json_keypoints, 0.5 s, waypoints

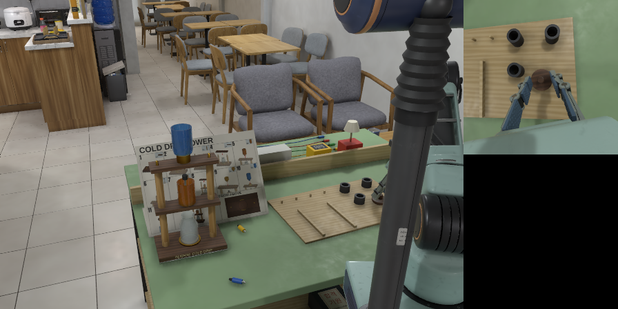R 668 -83 54, 35 26 -90, 59 -81 0, 46. Base. Camera -659 359 805, 91 6 -41, 6 -100 -2
{"arm": {"points": [625.8, -113.8, 161.8, 648.1, -56.4, 53.5, 687.5, -109.9, 53.7]}, "base": [0.0, 0.0, 0.000]}

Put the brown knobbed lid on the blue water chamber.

{"arm": {"points": [627.2, -112.3, 157.5, 661.3, -70.7, 49.4, 677.6, -92.8, 49.5]}, "base": [-0.1, -0.1, 0.000]}
